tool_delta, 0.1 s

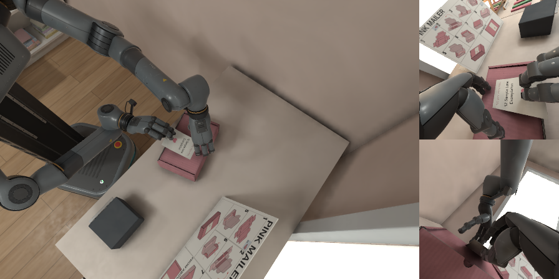R -133 764 332, 79 53 -31, 49 -85 -19, 19, tips 16 27 123, 25 63 124, 6 62 125, -13 40 67. L -35 783 323, -5 98 20, -28 -21 94, 83, tips 17 3 124, 28 -96 125, 6 -97 124, -17 -96 121. Base. Camera 878, 1 92 38, 100 -1 0

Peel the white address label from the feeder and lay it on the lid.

R500493492500500500499t500501500i500500501m500500500r500500499 L500499505498501500503t500499500i500500500m500495501r500500500 B500500500
